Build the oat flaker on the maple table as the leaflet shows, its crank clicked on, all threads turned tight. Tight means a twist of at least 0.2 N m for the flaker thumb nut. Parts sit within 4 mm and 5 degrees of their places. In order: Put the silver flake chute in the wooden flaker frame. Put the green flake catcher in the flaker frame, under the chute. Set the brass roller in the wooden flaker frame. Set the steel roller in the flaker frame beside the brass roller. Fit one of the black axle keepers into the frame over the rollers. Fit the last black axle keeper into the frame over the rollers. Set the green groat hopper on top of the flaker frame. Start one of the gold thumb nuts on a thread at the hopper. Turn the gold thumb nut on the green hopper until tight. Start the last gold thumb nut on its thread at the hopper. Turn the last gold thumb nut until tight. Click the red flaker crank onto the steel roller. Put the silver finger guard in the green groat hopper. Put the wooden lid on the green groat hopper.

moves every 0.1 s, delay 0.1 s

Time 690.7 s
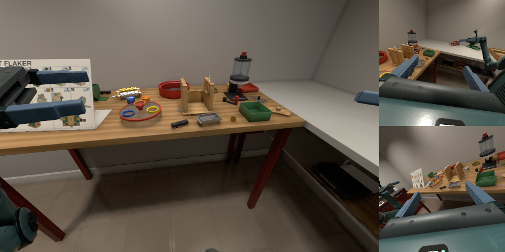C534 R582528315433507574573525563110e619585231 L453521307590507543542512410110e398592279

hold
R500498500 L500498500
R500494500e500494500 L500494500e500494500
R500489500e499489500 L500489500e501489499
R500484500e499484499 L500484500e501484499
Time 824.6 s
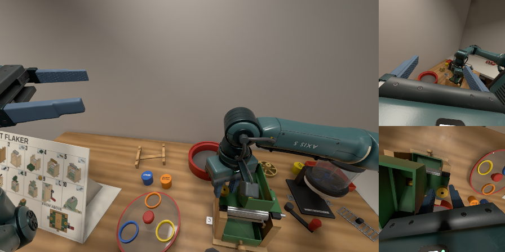C534 R521594304498600501409499459035e595547288 L453521307590507543542512410110e398592279

R500500500500452499478
R500500500500468500500
R500500500500489500500
R501500501500519500500
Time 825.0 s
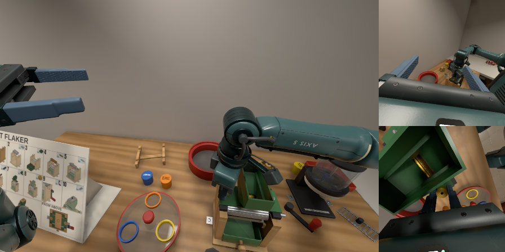C534 R521593304499600501454500411027e595546288 L453520307590507543542512410110e398591280

R501500501500542500500
R501500501500551500500
R501500501500553500500
R501500501500554500500
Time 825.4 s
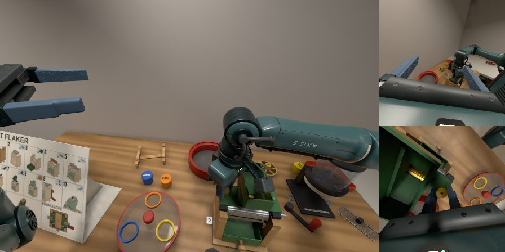C534 R521593304499600501423500436026e595546288 L453520307590507543542512410110e398591280

R501500501500553500500
R501500501500553500500
R501500501499554500500
R501500501499554501500
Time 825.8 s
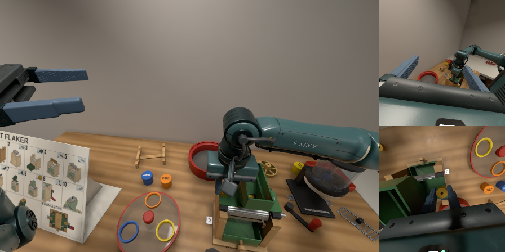C534 R521593304499600502402499520026e595547288 L453520307590507543542512410110e398591280

R501500501500553500500
R501500501500553500500
R501500501500554500500e500497500
R501500501500553500500
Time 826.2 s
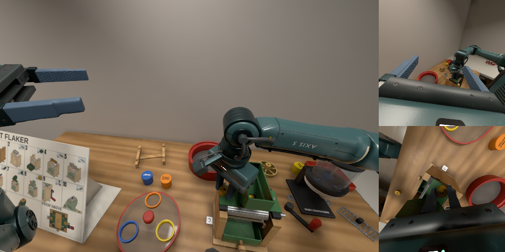C534 R521594304499600501447498585026e595547288 L453520307590507543542512410110e398591280

R501499501500554500500
R501499500500554500500
R501499500500553500500
R501499500499554500500
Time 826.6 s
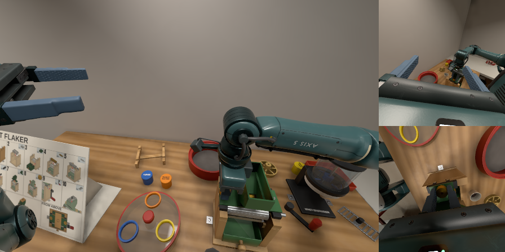C534 R521593304499600502524499597026e595546288 L453520307590507543542512410110e397591280

R501499500499553500500
R501499500499553500500
R501499500499554500500
R501499500499554500500
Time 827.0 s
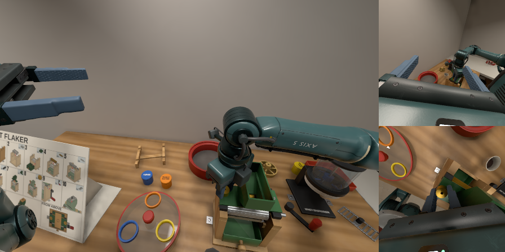C534 R521593304499600502586500551026e595547288 L453520307590507543542512410110e397591280

R501499500500554501500
R501499500500553501500
R501499500499553500500
R501499500499553500500
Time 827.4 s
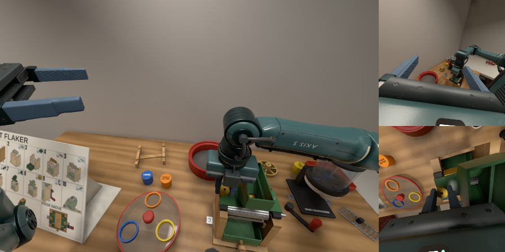C534 R521593304499600502596501473026e595547288 L453520307590507543542512410110e397591280

R501499500500553501500
R501499500500552500500
R501499500500549500500
R501499500500530500500
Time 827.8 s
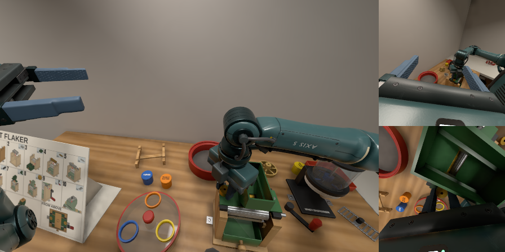C534 R521593304499600501555502417026e595547288 L453520307590507543542512410110e397591280

R501499500500511500500
hold
hold
R501499500500498500510
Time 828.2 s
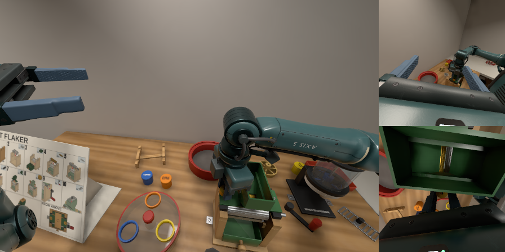C534 R521593304499600502521502402026e595548288 L453520307590507543542512410110e397591280

R501499500500494500509
R500499500500476500500
R500500500500458500500
R499500500500450500500
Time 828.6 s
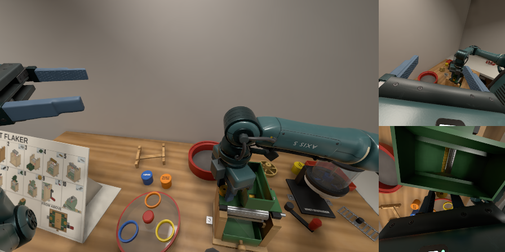C534 R521593304499600501537502407035e595548288 L453520307590507543542512410110e397591280

R500500500500448500500e500496500
R500500500500447500500
R500500500501449500500
R500501500501449500500
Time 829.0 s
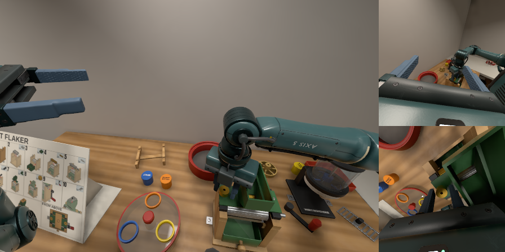C534 R521593304499600501587501452035e595547288 L453521307590507543542512410110e398592279

R500500500500448500500
R500500500500448500500
R500500500500448500500
R500500500500448500500
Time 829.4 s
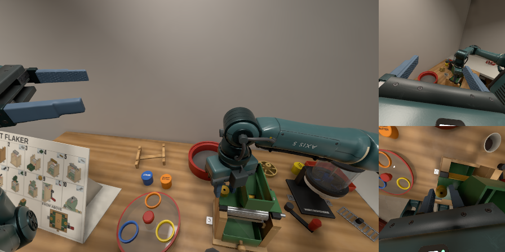C534 R521594304499600501593500538035e595547288 L453521307590507543542512410110e398592279

R500500500501448500500
R500500500501448500500
R500500500500449500500
R500500500500449500500e500496500
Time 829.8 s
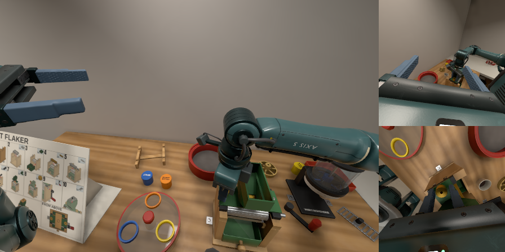C534 R521594304499600502537499593035e595547288 L453521307590507543542512410110e398592280

R500500500500449500500
R500500500500448500500
R500500500500447500500
R500500500500449500500
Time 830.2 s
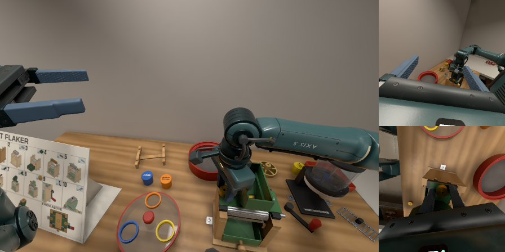C534 R521594304499600501470498595035e595547288 L453521307590507543542512410110e398592279

R500500500500449500500
R500500500501448500500
R500500500501448500500
R500500500500449500500
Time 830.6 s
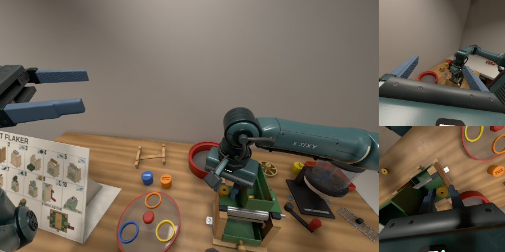C534 R521594304499600501406498535035e595547288 L453521307590507543542512410110e398592279

R500500500500448500500
R500500500500448500500
R500500500501449500500e500496500
R500500500501448500500
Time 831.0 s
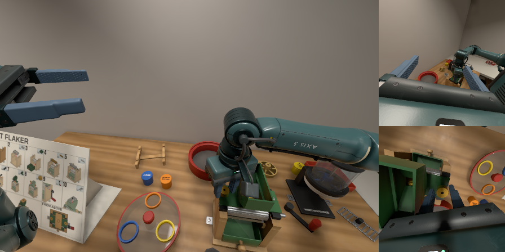C534 R521594304499600501409499459035e595547288 L453521307590507543542512410110e398592279

R500500500500451500478
R500500500500468500500
R500500500500490500500
R501500501500518499500
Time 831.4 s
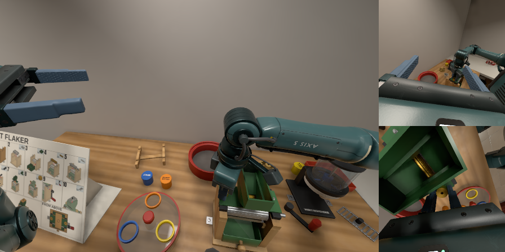C534 R521594304498600501454500411027e595546288 L453521307590507543542512410110e398592280

R501500501500542499500
R501500501500552500500
R501500501500553500500
R501500501500553500500
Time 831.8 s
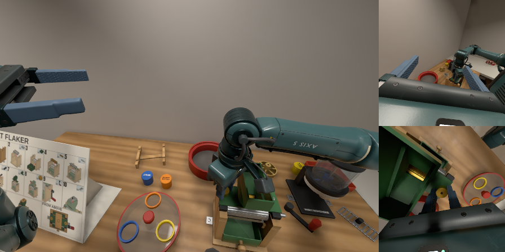C534 R521594304499600501418499443026e595547288 L453521307590507543542512410110e398592280

R501500501500554500500
R501500501499554500500
R501500501499553500500
R501500501500553500500
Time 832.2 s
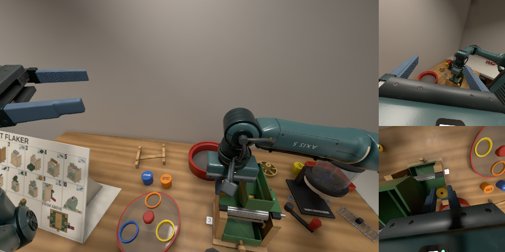C534 R521594304499600501402499520026e595547288 L453521307590507543542512410110e398592280

R501500501500553500500e500496500
R501499501500553500500
R501499501500553500500
R501499501499553500500
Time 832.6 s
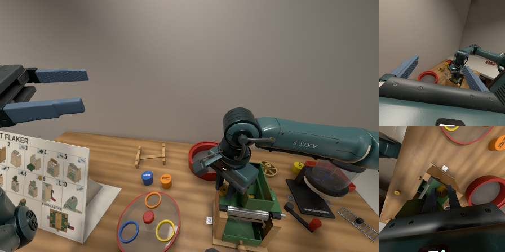C534 R521594304499600501438498578026e595546288 L453521307590507543542512410110e398592280

R501499501499554500500
R501499500500554500500
R501499500500554500500
R501499500499554500500
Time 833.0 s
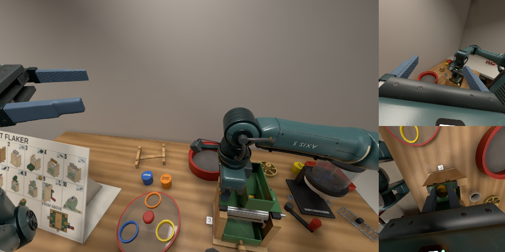C534 R521594304499600501523499597026e595547288 L453521307590507543542512410110e398592280

R501499500499554500500
R501499500499553500500
R501499500499553500500
R501499500499554500500
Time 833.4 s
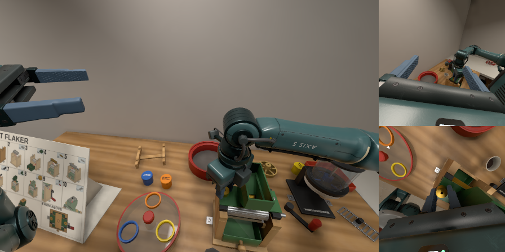C534 R521594304499600502586500551026e595547288 L453521307590507543542512410110e398592280

R501499500499553500500
R501499500500553500500
R501499500500553500500
R501499500500554500500
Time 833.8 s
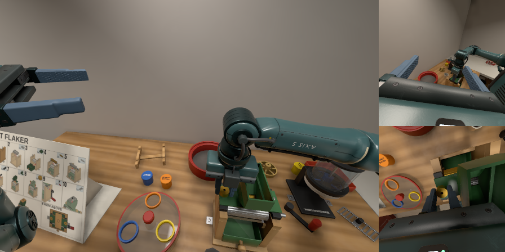C534 R521594304499600501599501483026e595548288 L453521307590507543542512410110e398592280

R501499500500553500500
R501499500500553501500
R501499500500550501500
R501499500500530500500
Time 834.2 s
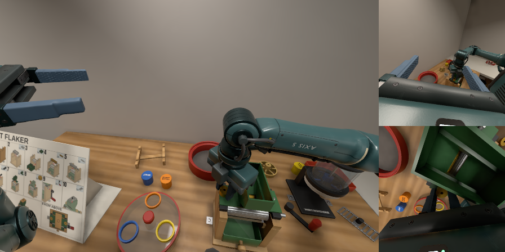C534 R521594304499600502556502417026e595548288 L453521307590507543542512410110e398592279

R501499500500511500500
hold
hold
R501499500500499500510
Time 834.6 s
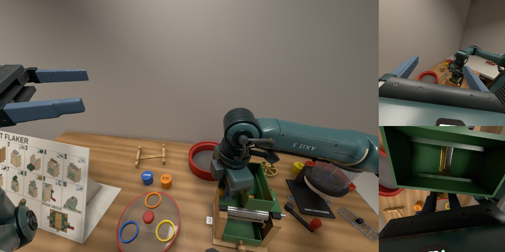C534 R521594304499600502522502402026e595548288 L453521307590507543542512410110e398592280

R501499500500494500509
R500499500500476500500
R499500500500458500500e501497500
R499500500500450500500
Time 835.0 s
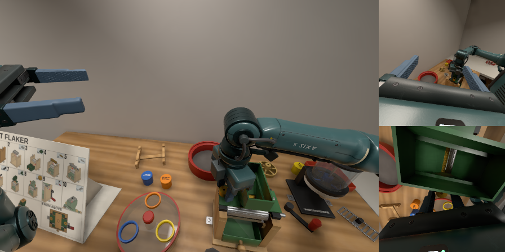C534 R521593304499600502538502407035e595548288 L453521307590507543542512410110e398592280

R500500500500449500500
R500500500501449500500
R500500500501448500500
R500500500500447500500
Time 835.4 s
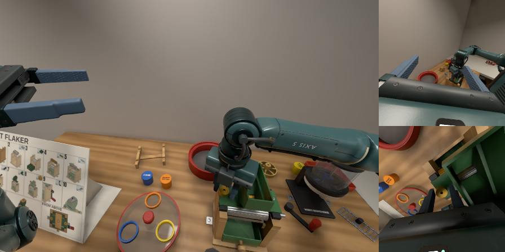C534 R521594304499600501592502460035e595548288 L453521307590507543542512410110e398592279

R500500500500449500500
R500500500501449500500
R500500500501448500500
R500500500500448500500e501495500
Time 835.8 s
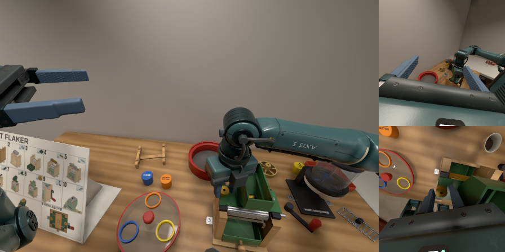C534 R521594304499600501592501538035e595548288 L453521307590507543542512410110e398592279

R500500500500449500500
R500500501501449500500
R500500500500449500500
R500500500500448500500
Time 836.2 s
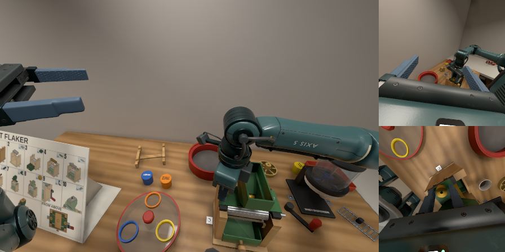C534 R521593304499600501547499588035e595546288 L453520307590507543542512410110e397591280

R500500500500448500500
R500500500500449500500
R500500500501449500500
R500500500501448500500
